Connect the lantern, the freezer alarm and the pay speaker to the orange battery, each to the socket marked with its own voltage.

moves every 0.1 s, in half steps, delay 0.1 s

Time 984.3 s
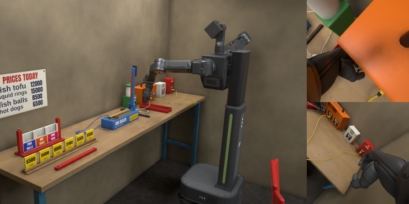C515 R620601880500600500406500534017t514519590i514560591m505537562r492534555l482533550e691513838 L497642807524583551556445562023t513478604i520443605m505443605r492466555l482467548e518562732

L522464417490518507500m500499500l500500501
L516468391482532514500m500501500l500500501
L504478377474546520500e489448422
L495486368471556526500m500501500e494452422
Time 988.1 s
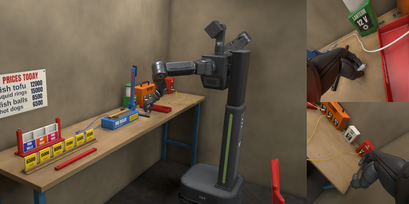C515 R620600880500600500406500534017t514519590i514560591m505537562r492534555l482533550e691513839 L500650752499600506600500506011t513473605i520450606m506451605r492466555l482467550e516563689

Lt501489497i499505498m499503498r500500499l500500499
Lt502479493i499509497m499506497r500500497l500500498
Lt503475490i498512496m499509495l501500498
Li498512495m499510495l501500498
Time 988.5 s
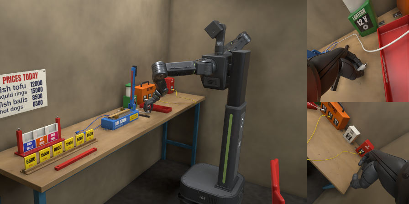C515 R620601880500600500406500534017t514519590i514560591m505537562r492534555l482533550e691513839 L500650752500600506600500505009t513472604i520450605m505452605r492466554l482467549e516563689

L499502498i498513495r500500498l501500498
Lr500500498l500500498
L501504497r500500498l500500498
hold
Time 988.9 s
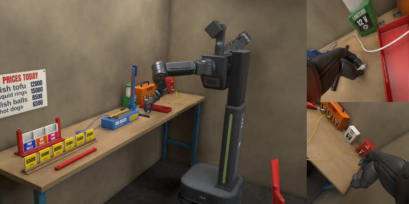C515 R620600880500600500406500534017t514519590i514560591m505537562r492534555l482533550e691513839 L500650752500600506600500506007t513471604i521451605m504452605r492466551l483467546e516563689

Lr500500498l500500498
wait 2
L504478498499504498500i496512495r499499498l500499499
L505450497499508498500
Re500502500 L511412494500524496500e513446451
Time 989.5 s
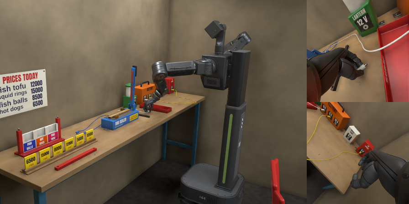C515 R620601880500600500406500534017t514519590i514560591m505537562r492534555l482533550e691513839 L500649752500600506600500505007t512471604i520451605m504452605r492466548l482467544e517562688

L520392492500542491500e526446424
L528392490500560487500e538460404
L531406491499572485500e544480403
L529426492496578484500e541484418
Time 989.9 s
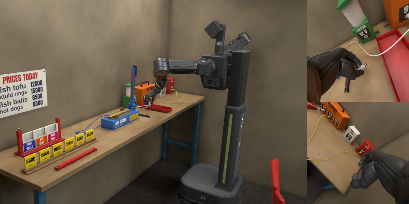C515 R620601880500600500406500534017t514519590i514560591m505537562r492534555l482533550e691513838 L503634751505600505599496486007t512471604i519451605m504452605r491466548l482466543e520555678

L524440494494580485500
L523452497492580484500
L521460501492580484500
L520468503490580485500
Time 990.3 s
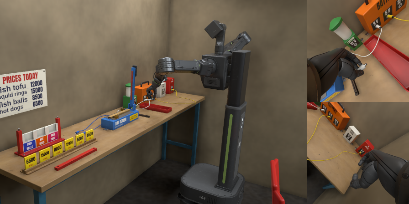C515 R620600880500600500406500534017t514519590i514560591m505537562r492534555l482533550e691513839 L508623750515599496582486445007t512471604i519451605m504452605r491466548l482466543e526552667

L518472504489580488500
L516476505488582490500
L514478506486582491500t502478491r500499499l500499499e485476532
L513482507486580494500
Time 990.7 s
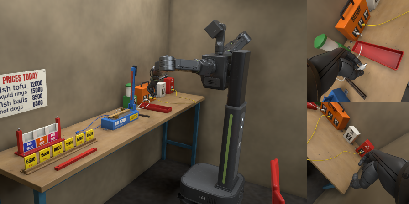C515 R620600880500600500406500534017t514519590i514560591m505537562r492534555l482533550e691513839 L511618750517597480542475413007t512471604i519451605m504452605r491466548l482466543e525548668

L510486511484580495500
L508488512483580498500
L506492512482582500500
L506492512483580502500
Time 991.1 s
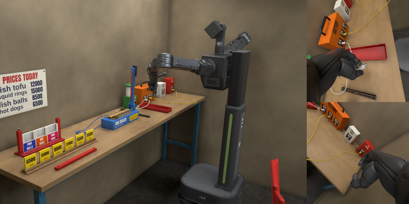C515 R620600880500600500406500534017t514519590i514560591m505537562r492534555l482533550e691513838 L512616752507594465499465406007t512471604i519451605m504452605r491465547l482465543e522546676

L505494513484580504500e479488560
L501496515485580506500e481488564
L499498516486580507500e484484565
L498502517485580510500e487482563
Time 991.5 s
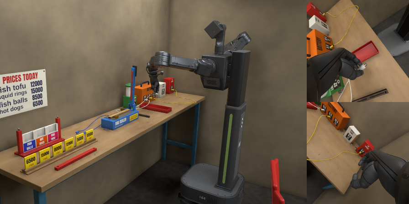C515 R620600880500600500406500534017t514519590i514560591m505537562r492534555l482533550e691513838 L512615754489590458463457418007t512471604i519451605m504452605r491465547l482465543e519545684

L495502516486580512500e490484559
L491504518489580513500e492490554
L490504519491580514500e493494548
L487508518491578514500
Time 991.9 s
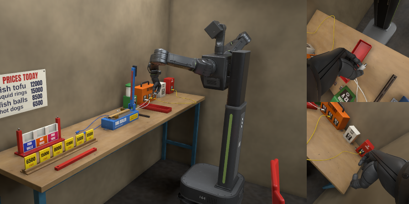C515 R620601880500600500406500534017t514519590i514560591m505537562r492534555l482533550e691513838 L510615757465585462433448446007t512471604i519451605m504452605r491465547l482465543e517542694

L485510519492578515500
L482510518494572514500
L484510517497562513500
L486508512499548512500
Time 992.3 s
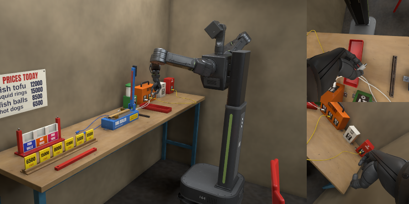C515 R620601880500600500406500534017t514519590i514560591m505537562r492534555l482533550e691513838 L506617761443580481421440486007t512471604i519451605m504452605r491465547l482465543e516542701

L490506507500534509500
L493504504500520504500
L498502501501510502500
hold
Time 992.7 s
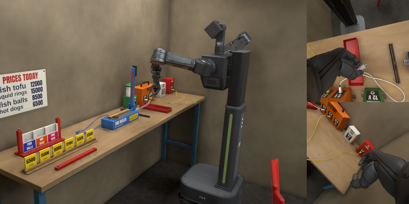C515 R620601880500600500406500534017t514519590i514560591m505537562r492534555l482533550e691513838 L504618763437577492423437501007t512471604i519451605m504452605r491465547l482465543e516543701

hold
hold
B500501498
B500502492
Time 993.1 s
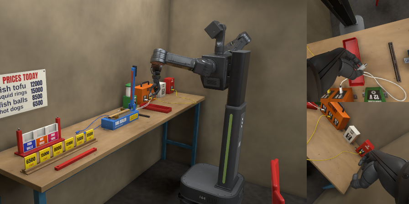C515 R621601880500600500406500535017t514519590i514560591m505537562r492534555l482533550e691513838 L504618764436577493423436503007t512471604i519451605m504452605r491465547l482465543e516543701

B500505482
B500508472
B499510462
B499512454
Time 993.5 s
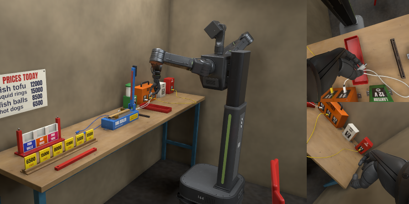C515 R627601879500600500408500540017t514519590i514560591m505537562r492534555l482533550e695513834 L505618769436577497423436507007t512471604i519451605m504452605r491465547l482465543e513543705

B500515446
B500518438
B500519432
B500520426
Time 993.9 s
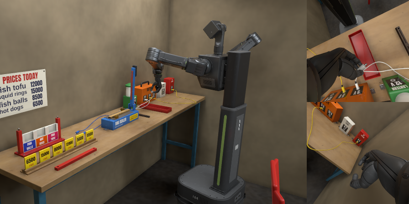C515 R646601872500600500416500554017t514519590i514560591m505537562r492534555l482533550e704513818 L507618784437577507425436519007t512471604i519451605m504452605r491465547l482465543e506543718

B500521422
B500523418
Lt502478491m501511495r500499500 B500523416
B500523415
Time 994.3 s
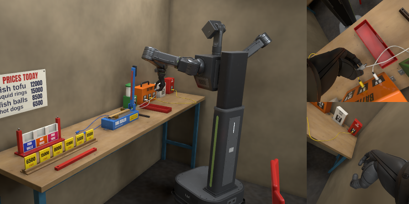C515 R673601856500600500433500574017t514519590i514560591m505537562r492534555l482533550e716513786 L516618807441577523433436538007t511471604i519451605m504452605r491465547l482465543e498543746

B500523415
B500524416
B500523418
B500521422
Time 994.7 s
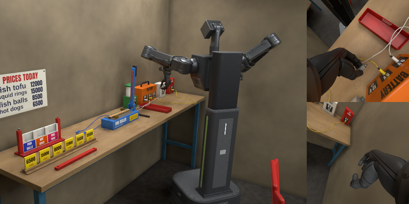C515 R694601835500600500453500588017t514519590i514560591m505537562r492534555l482533550e719513757 L530618825448577537444436553007t510471604i519452605m506451605r492464547l482465543e497543770

B500520427
B500519433
B500517439
B500515446
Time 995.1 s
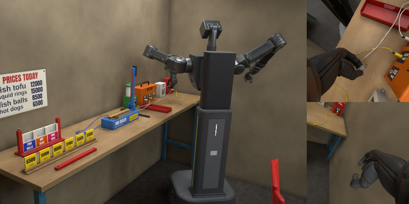C515 R705601817500600500469500595017t514519590i514560591m505537562r492534555l482533550e717513738 L542618836455577546454437562007t510471604i519452605m506451605r492464547l482465543e500543786

B500512454
Lt504478491 B500510463
B500507473
B500505483
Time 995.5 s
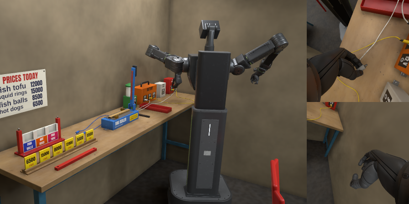C515 R711600803500600500481500598017t514519590i514560591m505537562r492534555l482533550e713513722 L552618842461577551462437567007t511471604i519452605m506451605r492464547l482465543e504543799

B500502492
hold
Lt505478491m498512494
hold
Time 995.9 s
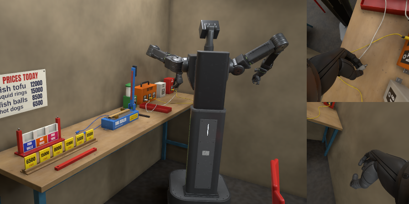C515 R712601800500600500483500599017t514519590i514560591m505537562r492534555l482533550e711513718 L554618843463577552464436568007t511471604i519452605m506451605r492464547l482465543e505543802

hold
hold
L498508508502512500500
L497520518506528502500
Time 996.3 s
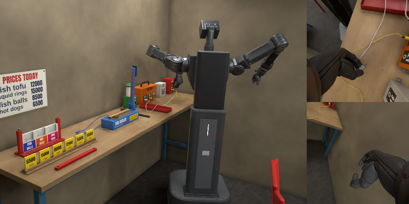C515 R712601800500600500483500599017t514519590i514560591m505537562r492534555l482533550e711513718 L554618843463577552464436568007t512471604i519452605m505452605r492464547l482465543e505543802

L497534530510546504500
L496542540514558505500
L496548546516566503500
L498550548516570501500e496524502
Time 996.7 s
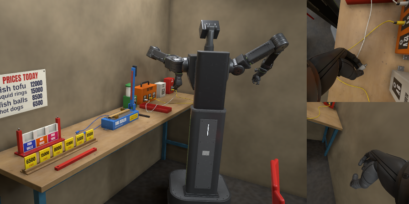C515 R712601800500600500483500599017t514519590i514560591m505537562r492534555l482533550e711513718 L554624850479573566487431572007t512471604i519452605m505452605r492464547l482465543e506547803

L500550548518574499500e496528502
L502550548518574499500e494526500
L498548548518572497500e494530500
L494546546516564497500
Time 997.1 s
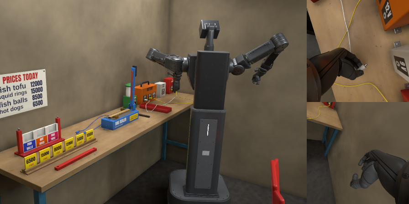C515 R712600800500600500483500599017t514519590i514560591m505537562r492534555l482533550e711513718 L555632858506567574512426566007t512471604i519452605m505452605r492464547l482465543e505550804

L486538539512550497500
L481532531508532496500
L481520521504518498500
L485512511
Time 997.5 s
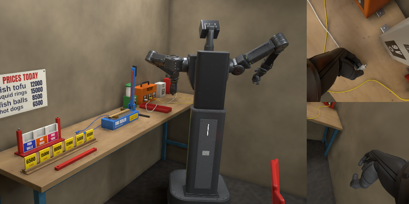C515 R712600800500600500483500599017t514519590i514560591m505537562r492534555l482533550e711513718 L554638865527562574528422556007t512471604i519452605m505452605r492464547l482465543e504555803

L492504506502504500500
hold
hold
hold
hold
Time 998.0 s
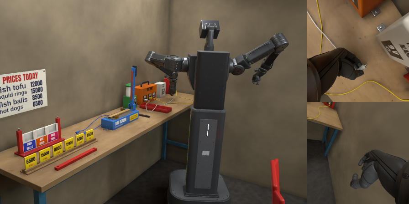C515 R712600800500600500483500599017t514519590i514560591m505537562r492534555l482533550e711513718 L553639866529561573529421554007t512471604i519452605m505452605r492464547l482465543e503556803

hold
Li499511496m500512493
hold
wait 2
L482504509500504498500
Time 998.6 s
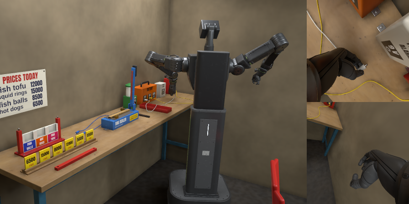C515 R712601800500600500483500599017t514519590i514560591m505537562r492534555l482533550e711513718 L553639866529561573529421554007t512472604i520452605m507452605r492464547l482465543e503556803

L463510520498506498500
L439516533498508496500
L426516541498508496500
L430512539
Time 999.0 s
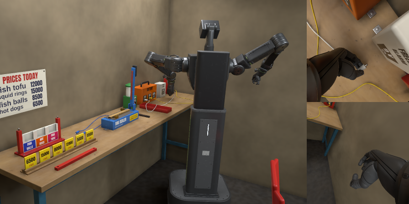C515 R712601800500600500483500599017t514519590i514560591m505537562r492534555l482533550e711513718 L546641870533562572530421554007t512472604i520452605m507452604r492464547l482465543e501559801

L445506530500504498500t504477490m497511494
L465502517
hold
hold
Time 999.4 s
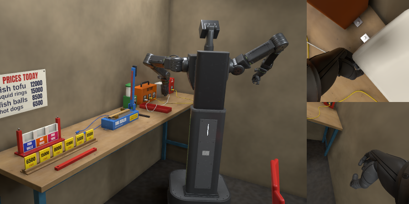C515 R712600800500600500483500599017t514519590i514560591m505537562r492534555l482533550e711513718 L538643875535562570530421554007t513472604i520451605m505452604r492464547l482465543e500561800

hold
hold
L498496500502500502500
L496496502
L494496504
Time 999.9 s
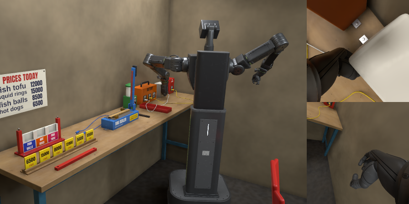C515 R712600800500600500483500599017t514519590i514560591m505537562r492534555l482533550e711513718 L537643875535561571531421553007t513472604i520451605m504452604r492464547l482465543e500561800

L492498504
L492498504500498500500
L490498504500496498500
L490498506498492496500
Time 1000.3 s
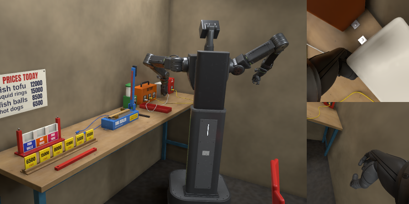C515 R712601800500600500483500599017t514519590i514560591m505537562r492534555l482533550e711513718 L537642876534561571531421553007t512472604i520451605m504452604r492464547l482465543e500561800

L488500505496490494500
L490500504498490494500
hold
hold
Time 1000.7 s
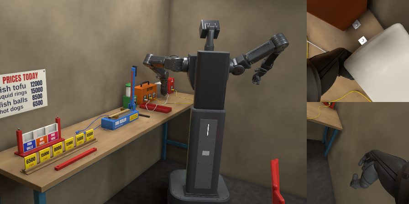C515 R713601800500600500483500599017t514519590i514560591m505537562r492534555l482533550e711513718 L536642876533561572526421556007t511472604i520451605m504452604r492464547l482465543e500561800

L492500502500500500500
hold
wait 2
L492500502500496498500
hold
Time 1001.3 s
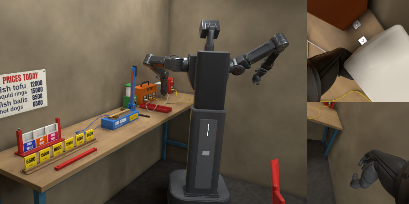C515 R713601800500600500483500599017t514519590i514560591m505537562r492534555l482533550e711513718 L536642876533561572526421556007t511471604i520451605m504452604r492464547l482465543e499561800

L490500504498494496500
L490500504498494496500
hold
hold
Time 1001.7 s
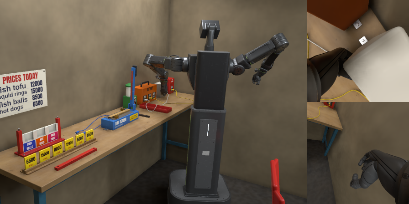C515 R713601800500600500483500599017t514519590i514560591m505537562r492534555l482533550e711513718 L536642877532561572523421557007t511471604i520451605m504452604r492464547l482465543e499562800

hold
L492502502502502502500t507478491i498512495
L494502500502506506500
L496500500504508508500
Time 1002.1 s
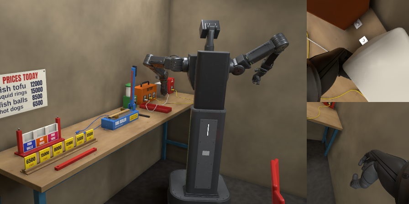C515 R713601800500600500483500599017t514519590i514560591m505537562r492534555l482533550e711513718 L536642876532561572523421557007t511471604i520452605m504452605r492464547l482465543e499562800

L498500500504508506500t506484494i498508497m500509496
L498500500502506504500t502494499i499503499m500503499e504490502
Lt499500500i500499500m500499500
Lt499501500
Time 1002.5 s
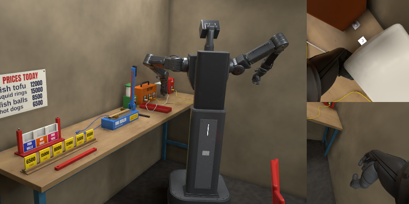C515 R712600800500600500483500599017t514519590i514560591m505537562r492534555l482533550e711513718 L536642876533561572528421555009t511473605i520451605m504451605r492464547l482465543e499561800

Lt500501500i500498500m500498500
Lt500502500i500498500m500498500
Lt501504500i500494500m500495500r500501501l500500501
Lt502504500i500495500m500495500
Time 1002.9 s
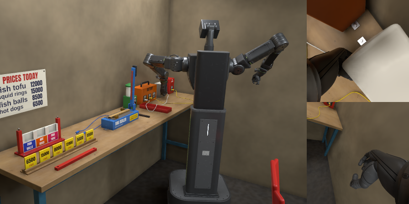C515 R712601800500600500483500599017t514519590i514560591m505537562r492534555l482533550e711512719 L535642877533562571528421555013t510475605i520449605m504449605r492464547l482465543e500560800

Lt502502500m501497500r500502505l500501503
Li500499500r500501504l501502505
L500498498502502502500m501499500
L502500496504506506500r500500502l500500503
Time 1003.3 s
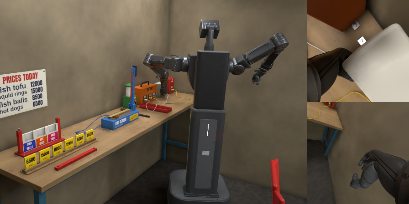C515 R712600800500600500483500599017t514519590i514560591m505537562r492534555l482533550e711512718 L535642877533561571528421555020t512477605i520444605m505445605r492466552l482467547e500560800

L506500496506510510500l500500501
L510500494507514514500r500500502l500500501
L512500495507514514500l500500501
L512502495507514516500r500500502
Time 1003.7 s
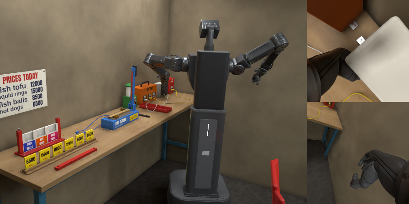C515 R712600800500600500483500599017t514519590i514560591m505537562r492534555l482533550e711512718 L537643876534561571536421550021t512477605i520444605m505444605r492466553l482467549e500560801

L510502494507514514500l501500501
L508502496506510510500
Lr500500501
hold
